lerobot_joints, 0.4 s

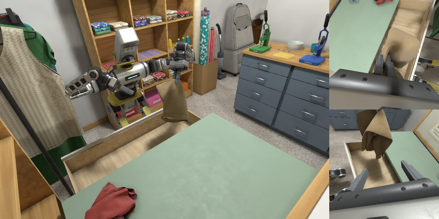R joints 113 73 -76 124 -69 62 -27, 403 -162 1032, 52 62 -59, 85 -26 46, 93. L joints 107 40 -70 91 -74 82 -26, 495 89 1041, 33 -53 -78, -94 -20 -26, 8. Torso joints 223. Base. Camera 1253 -518 1523, -68 46 -57, 60 80 -7
{"right_j1.pos": 113.4, "right_j2.pos": 72.7, "right_j3.pos": -75.9, "right_j4.pos": 123.7, "right_j5.pos": -69.1, "right_j6.pos": 61.7, "right_j7.pos": -27.0, "right_grip.pos": 84, "left_j1.pos": 106.9, "left_j2.pos": 39.5, "left_j3.pos": -69.5, "left_j4.pos": 90.5, "left_j5.pos": -74.1, "left_j6.pos": 81.6, "left_j7.pos": -25.5, "left_grip.pos": 7, "t1.pos": 223.2, "forward.pos": 0.0, "left.pos": 0.0, "turn_left.pos": 0.0}

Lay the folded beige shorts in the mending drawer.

{"right_j1.pos": 114.7, "right_j2.pos": 68.8, "right_j3.pos": -79.0, "right_j4.pos": 132.3, "right_j5.pos": -88.3, "right_j6.pos": 51.6, "right_j7.pos": 0.7, "right_grip.pos": 95, "left_j1.pos": 108.1, "left_j2.pos": 41.9, "left_j3.pos": -70.7, "left_j4.pos": 94.7, "left_j5.pos": -77.4, "left_j6.pos": 80.8, "left_j7.pos": -16.7, "left_grip.pos": 4, "t1.pos": 222.8, "forward.pos": 0.0, "left.pos": 0.0, "turn_left.pos": 0.0}
